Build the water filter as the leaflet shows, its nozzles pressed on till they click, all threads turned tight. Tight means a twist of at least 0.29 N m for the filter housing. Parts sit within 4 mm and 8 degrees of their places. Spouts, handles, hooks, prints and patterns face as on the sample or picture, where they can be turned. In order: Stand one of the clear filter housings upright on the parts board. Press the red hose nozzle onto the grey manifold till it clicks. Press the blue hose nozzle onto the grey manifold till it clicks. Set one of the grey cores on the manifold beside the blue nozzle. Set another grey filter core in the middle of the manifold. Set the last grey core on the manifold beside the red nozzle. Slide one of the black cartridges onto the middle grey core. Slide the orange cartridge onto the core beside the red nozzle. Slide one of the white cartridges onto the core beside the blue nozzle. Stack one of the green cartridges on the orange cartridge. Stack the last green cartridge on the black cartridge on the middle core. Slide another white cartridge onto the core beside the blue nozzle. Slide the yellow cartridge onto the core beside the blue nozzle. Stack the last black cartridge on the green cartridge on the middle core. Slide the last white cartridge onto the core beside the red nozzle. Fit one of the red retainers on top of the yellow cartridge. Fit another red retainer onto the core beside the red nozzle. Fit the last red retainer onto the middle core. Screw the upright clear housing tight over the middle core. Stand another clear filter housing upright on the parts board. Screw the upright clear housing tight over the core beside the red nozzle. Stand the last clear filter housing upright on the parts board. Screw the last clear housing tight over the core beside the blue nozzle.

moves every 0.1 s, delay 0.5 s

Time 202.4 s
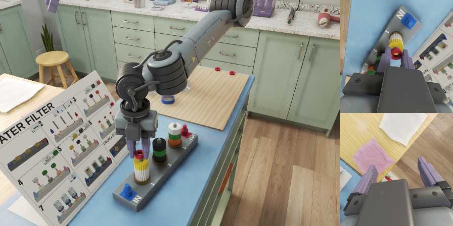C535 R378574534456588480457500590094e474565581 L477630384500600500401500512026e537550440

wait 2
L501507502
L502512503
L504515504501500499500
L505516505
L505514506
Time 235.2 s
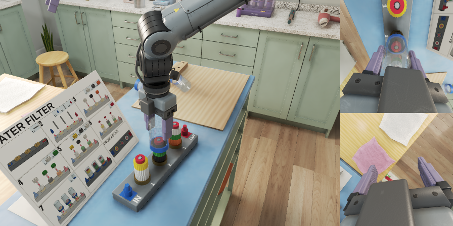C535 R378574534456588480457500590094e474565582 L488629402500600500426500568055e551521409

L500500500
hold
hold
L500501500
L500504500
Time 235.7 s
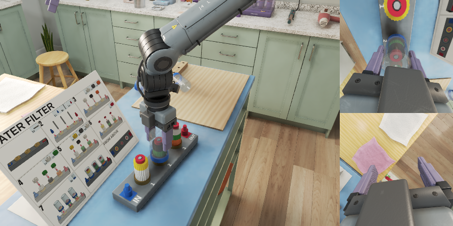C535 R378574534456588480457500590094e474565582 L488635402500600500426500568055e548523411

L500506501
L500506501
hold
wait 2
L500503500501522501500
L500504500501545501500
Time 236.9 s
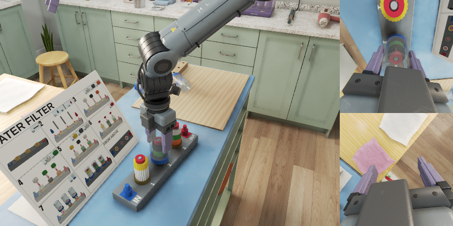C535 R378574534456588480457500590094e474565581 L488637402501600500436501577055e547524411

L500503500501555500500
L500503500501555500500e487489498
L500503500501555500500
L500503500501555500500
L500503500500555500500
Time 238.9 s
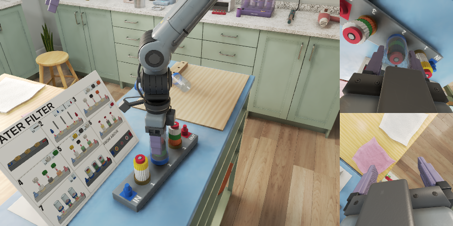C535 R378574534456588480457500590094e474565582 L488637402500600501474501404055e535510407

hold
L500501501500500501510
hold
hold
hold
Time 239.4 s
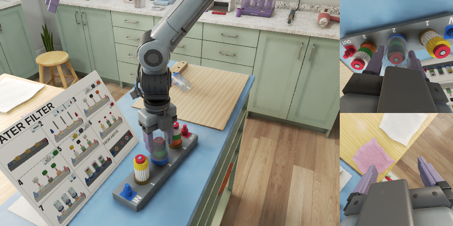C535 R378574534456588480457500590094e474565581 L488638402500600500418501443055e534509407

L500500499499496500500
L500499499500477500500
L500500500500457500500
L501500499500448500500
L500500500500446500500
L500500499500446500500
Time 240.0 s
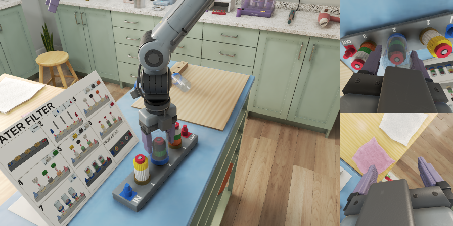C535 R378574534456588480457500590094e474565581 L488638403500600500418500443065e534509407

L499500500500447500500
L500500500500447500500
L500500500500446500500
L500501500500446500500
L500501500500446500500
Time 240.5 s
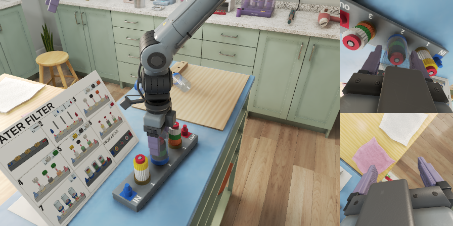C535 R378574534456588480457500590094e474565581 L488638403500600500489500401065e541515408

L500500500500447500500
L500500500500447500500
L500500500500446499500
L500500500500446500500
L499500500500447500500
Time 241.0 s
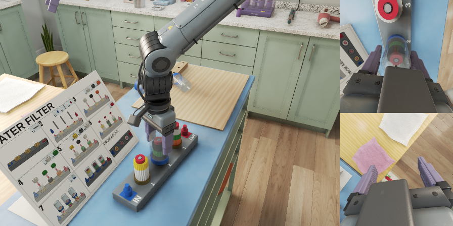C535 R378574534456588480457500590094e474565581 L488638402500600500579500438065e546522410

L501500500500447500500
L499500500500446500500
L500500500500446500500
L500500500500446500500
L500501500500447500500e503509506
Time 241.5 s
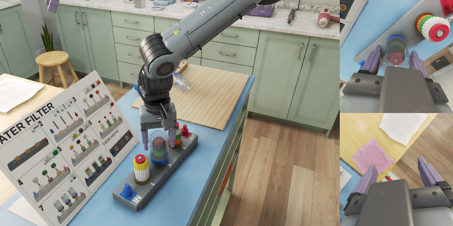C535 R378574534456588480457500590094e474565581 L488638402500600500594500535065e550528414

L500501500500446500500
L499500500500446500500
L500500501500447500500
L500500501500447500500
L500500500500446500500
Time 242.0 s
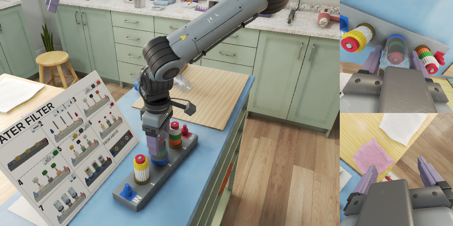C535 R378574534456588480457500590094e474565581 L488638402500600500519500598065e552534418

L500500500500446500500
L500500500500446500500
L500500500500446500500e502509511
L500500500500447500500
L500500499500447500500
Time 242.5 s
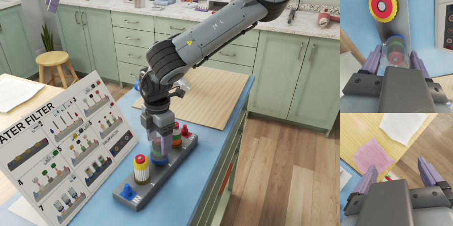C535 R378574534456588480457500590094e474565582 L488638403500600500426500568065e554540424

L499500500500446501500e499521527
L498500500500447501500e497528542
L500501501500447500500e493530551
L501501500500446499500e490526554
L501500500500446499500e490521552
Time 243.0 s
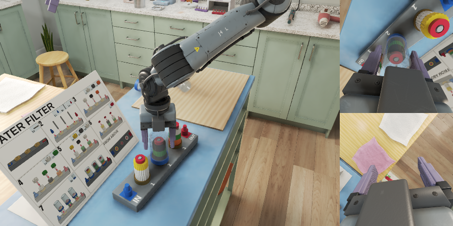C535 R378574534456588480457500590094e474565581 L488638402500600500404500472065e554546431

L501500500499446499500e492515546
L500500500499446500500e493510538
L499499500499447500500e491505529
L498499499499447499500
L498498499499451499500
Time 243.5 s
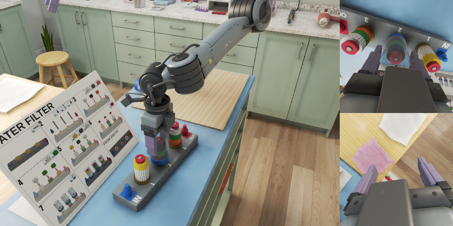C535 R378574534456588480457500590094e474565581 L488638402500600501474501403065e550560456

L499498498498470500500
L499499499498490500500
hold
L499499499500500500481
L499500500500500500500
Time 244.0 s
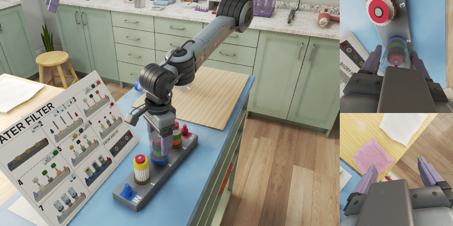C535 R378574534456588480457500590094e474565581 L489638403500600502561501421065e546563469

L499500500
hold
hold
hold
hold
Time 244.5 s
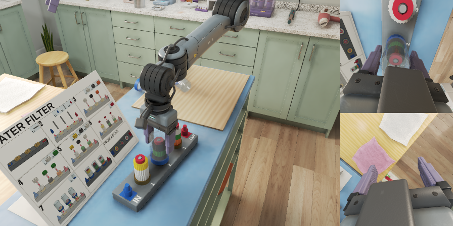C535 R378574534456588480457500590094e474565581 L488638403500600501581501441065e543563471

hold
L500500500500523500500e496500501
L500500499500546500500
L500500499500554500500
L500500499500555500500
L500500499500556500500
L499500499500555500500
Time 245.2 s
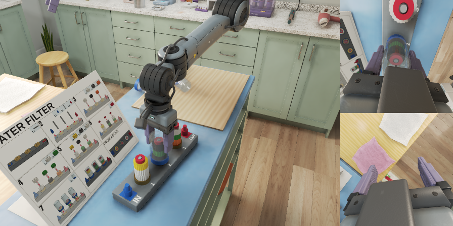C535 R378574534456588480457500590094e474565581 L488638403500600500572500430055e543563472

L499500499500555500500
L499500499500555500500
L499500500500555500500
L499500500500555500500
L499500500500556500500
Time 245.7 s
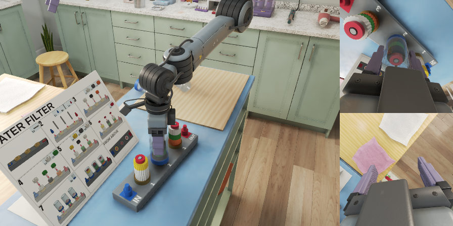C535 R378574534456588480457500590094e474565581 L488638402500600500477500403055e546563468

L499500500500555500500
L499500500500555501500
L499500500500555501500
L499500500500554501500
L499500500500554501500
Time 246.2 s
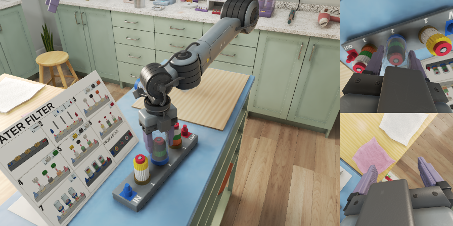C535 R378574534456588480457500590094e474565581 L488638402500600500405500470055e549562462

L499500500500554501500e507488471
L499500500500554501500
L499500500500554501500
L499500500500554501500
L500500500500554501500
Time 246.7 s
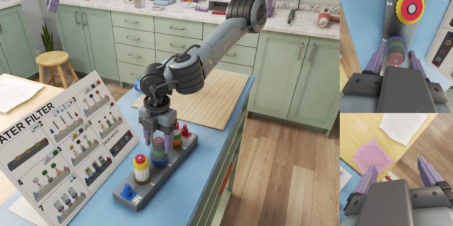C535 R378574534456588480457500590094e474565581 L488638402500600500426500567055e551558449

L500500500500554501500
L500500500500554501500
L500500500500554501500
L500500500500555500500
L500500500500554500500
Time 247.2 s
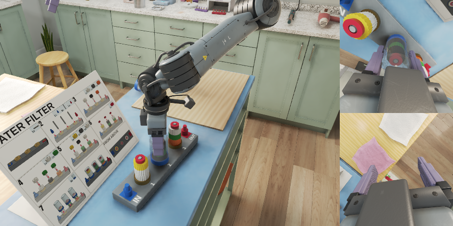C535 R378574534456588480457500590094e474565582 L488638402500600500520500598055e554550436

L500500500500554500500
L500500500500554500500
L500500500500555500500
L500500500500555500500
L500500500500554500500
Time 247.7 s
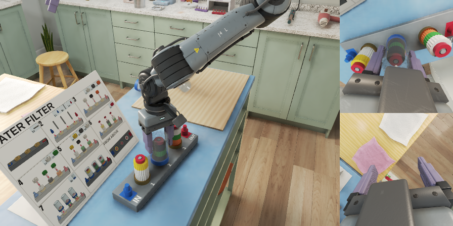C535 R378574534456588480457500590094e474565582 L488638403500600500594500533055e554543427

L500500500500554500500e497491492
L500500500500555500500
L500500500500555500500
L500500500500554500500
L500500500500554500500
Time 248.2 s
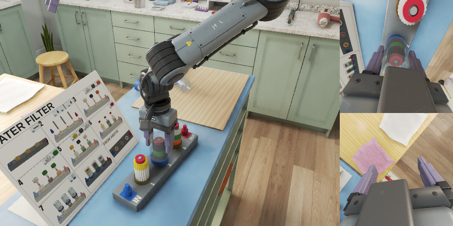C535 R378574534456588480457500590094e474565582 L488639403500600500583500444055e553538421

L499500500500555500500
L499500500500555500500
L499500500500554500500
L499500500500551500500e491486492
L500500500500532500500
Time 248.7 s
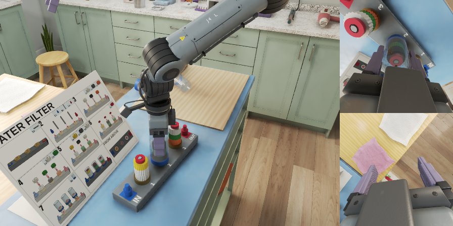C535 R378574534456588480457500590094e474565582 L488639402500600500485500401055e551531415

L500500500500511500500
hold
hold
L500500500500500500510
L500500500500500500509
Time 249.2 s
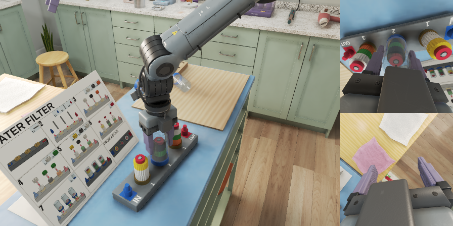C535 R378574534456588480457500590094e474565582 L488639402500600500413500450055e547525412

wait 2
L500500500500496500500
L500500500500477500500
L500500500500457500500
L500500501500448500500
L500500500500446500500
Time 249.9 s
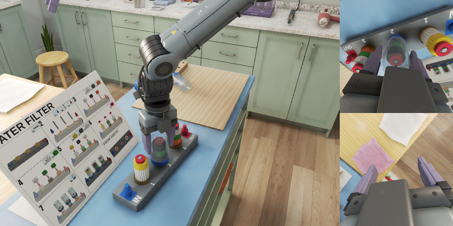C535 R378574534456588480457500590094e474565582 L488639402500600500413500451065e547525412

L500500500500446500500
L500500500500447500500
L499500500500446500500
L500500500500446500500
L500500501500446500500
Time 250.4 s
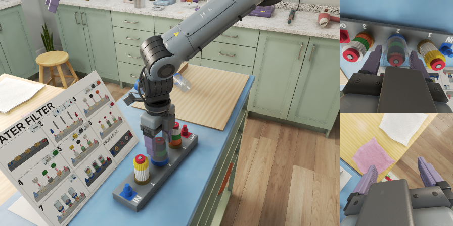C535 R378574534456588480457500590094e474565581 L488639402500600500459500409064e549529414

L500500501500447500500
L500500500500447500500
L500500499500446500500
L500501500500446500500
L500501500500446500500
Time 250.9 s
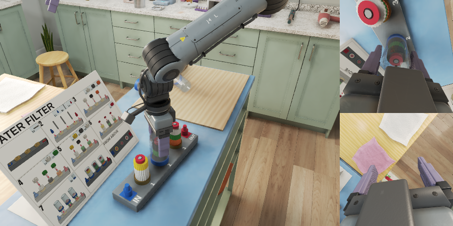C535 R378574534456588480457500590094e474565581 L488639402500600500557500418064e552535418

L500500500500446500500
L500500500500446500500
L500500500500447500500
L500500500501447500500e499514517
L500500500501446500500
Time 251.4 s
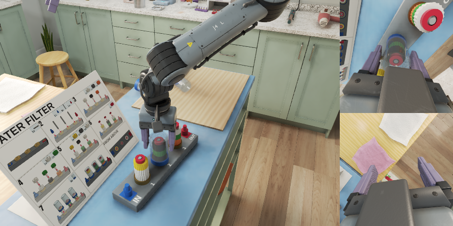C535 R378574534456588480457500590094e474565582 L488639402500600500600500495064e554539422

L500501501500446499500
L500500500500447499500
L499500500500446500500
L500500500499446500500
L500500500500447500500
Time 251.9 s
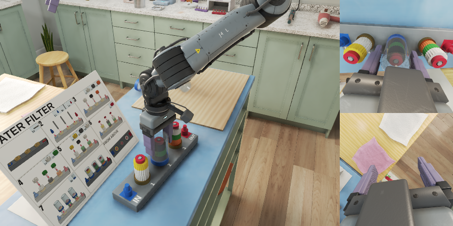C535 R378574534456588480457500590094e474565581 L488639402499600501547500588064e555547432

L500500500500447500500
L500500500500446500500
L500500501500446500500
L500500500500447500500
L500500500500447500500
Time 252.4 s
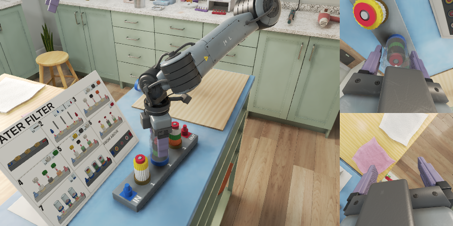C535 R378574534456588480457500590094e474565581 L488639402500600500449500586064e553554442

L499500500500447499500
L499500500500447499500
L500500499499447500500
L501500500499447500500
L500500500499447500500
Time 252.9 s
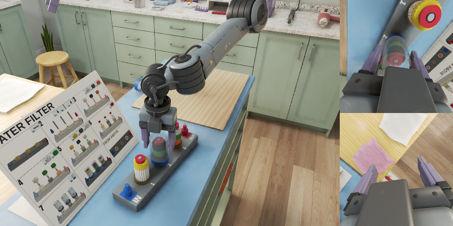C535 R378574534456588480457500590094e474565581 L488639402499600501400499501064e550560456

L499500500500447500500
L499500500500447499500
L500500499500447499500e495500506
L500500499499447500500
L501500499499446500500e487499508
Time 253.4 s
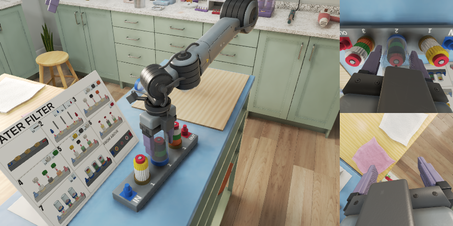C535 R378574534456588480457500590094e474565581 L488639402500600501447500415064e547563467

L499500500500446500500e476497508
L498499500500447500500e468494504
L500499500500451499500e467491502
L501500501500470499500
L500501500500490499500
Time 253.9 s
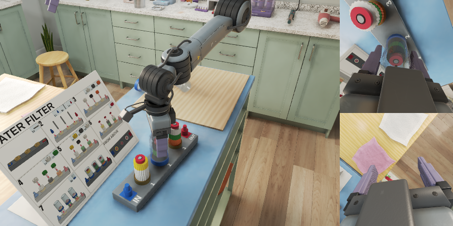C535 R378574534456588480457500590094e474565581 L489639402499600500545500411064e542563472

hold
L500500499500500499481
hold
hold
hold
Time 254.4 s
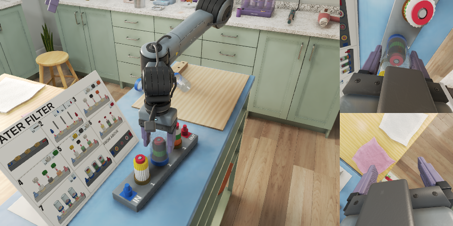C535 R378574534456588480457500590094e474565581 L488639403499600500595501468064e530560473

hold
hold
hold
hold
L500500500500523500500
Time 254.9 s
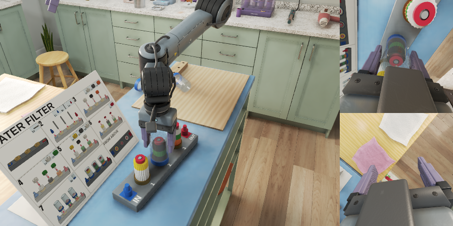C535 R378574534456588480457500590094e474565581 L488639402500600500595500469061e530560473

L500500500500546500500
L500500500500554500500
L500500500500555501500
L500500500500555501500
L500500500500555501500
L500500500500555501500
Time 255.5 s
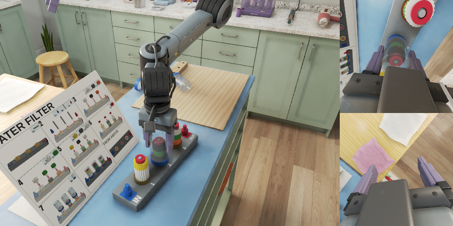C535 R378574534456588480457500590094e474565581 L488639402500600500585500448055e534561472

L499500500500555501500
L499500500500555501500
L500500500500555501500
L500500500500555500500e510500489
L500500500500554500500
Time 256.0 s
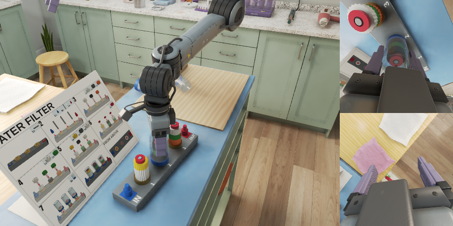C535 R378574534456588480457500590094e474565581 L488639402500600500499500400055e542563471

L500500500500555500500
L500500500500555500500
L500500500500555500500
L500500500500555500500e505495479
L500500500500555500500
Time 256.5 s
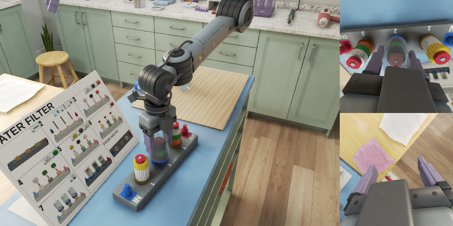C535 R378574534456588480457500590094e474565581 L488639402500600500414500449055e548563467

L500500500500554500500
L499500500500555500500
L499500500500555500500
L500500500500554500500
L500500500500554500500
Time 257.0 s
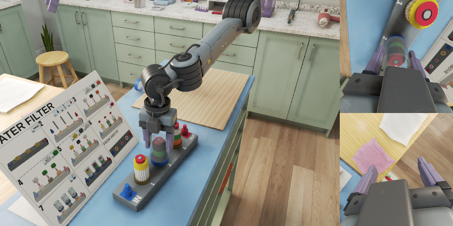C535 R378574534456588480457500590094e474565581 L488639402500600500412500548055e551561457

L500500500500554500500
L500500500500554500500
L500500500500554500500
L500500500500554500500
L500500500500554500500
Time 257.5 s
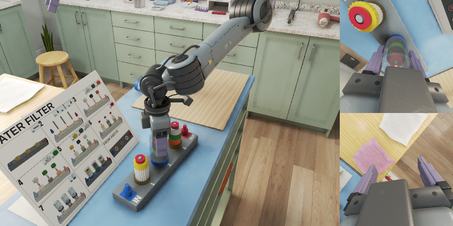C535 R378574534456588480457500590094e474565581 L488639402500600500496500600055e553555443

L500500500500554500500
L500500500500554500500
L500500500500554500500
L500500500500554500500
L500500500500554500500
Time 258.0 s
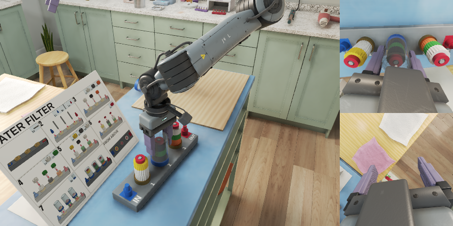C535 R378574534456588480457500590094e474565581 L488639402500600500578500563055e554549434

L500500500500554500500e498491491
L500500500500553500500
L500500500500550500500
L500500500500545501500
L500500500500538501500
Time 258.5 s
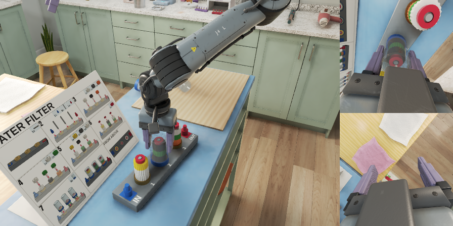C535 R378574534456588480457500590094e474565581 L488640402500600500590500456055e553540424

L500500500500530500500
L500500500500517500500
hold
hold
L500500500500508500500
